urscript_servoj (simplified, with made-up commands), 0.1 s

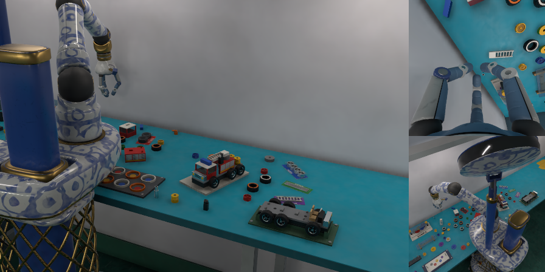R joints -37 47 -23 82 16 53 -104, 577 195 150, 5 -4 -100, -42 90 -6, 18, tips 0 -17 147, 14 8 147, -15 8 146. Torso joints 587. Base. Camera -1107 -811 757, 88 29 -39, 33 -95 2
servoj([-0.6408, 0.8121, -0.3987, 1.4271, 0.2842, 0.9278, -1.8145])
rq_move(223)
set_thumb([0.000, -0.017, 0.147])
set_index([0.014, 0.008, 0.147])
set_middle([-0.015, 0.008, 0.146])
set_torso([0.587])
set_base([0.000, 0.000, 0.0000])

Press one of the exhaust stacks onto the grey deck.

servoj([-0.6647, 0.9505, -0.3733, 1.2268, 0.2883, 0.9731, -1.7755])
set_middle([-0.015, 0.009, 0.147])
set_base([0.000, 0.000, -0.0001])
